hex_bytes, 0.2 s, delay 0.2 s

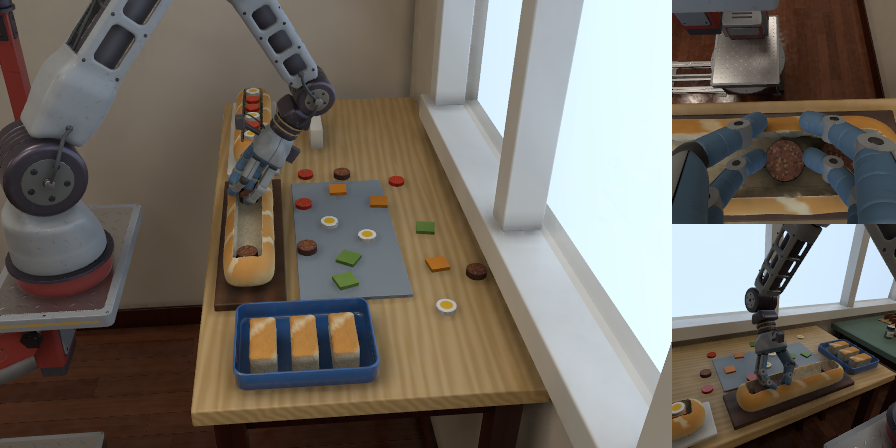R -190 702 1243, -58 82 -5, -9 0 100, 26, tips 18 -21 146, 18 21 146, -18 24 146, -18 -24 147. Base. Camera 779, 0 54 84, 100 0 0

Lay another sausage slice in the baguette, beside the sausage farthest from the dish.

800800800800800800AF18007D080080084080D8008488068007B780C800800800
